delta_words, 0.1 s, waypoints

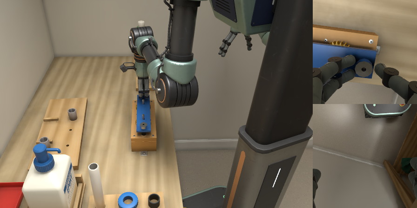R 368 563 1191, 0 100 0, -93 0 -38, 126, tips 0 -75 146, 12 74 147, -12 74 147. L -46 634 944, 0 100 0, -12 0 99, 28, tips 0 23 146, 12 -22 146, -12 -22 146. Base. Camera 751, 1 59 81, 100 -1 0

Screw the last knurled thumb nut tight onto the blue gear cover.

R left 1 near 1i500500500m500500500 L right 0 tipaway 0 close 5t500495500i500505500m500504500 B500500500
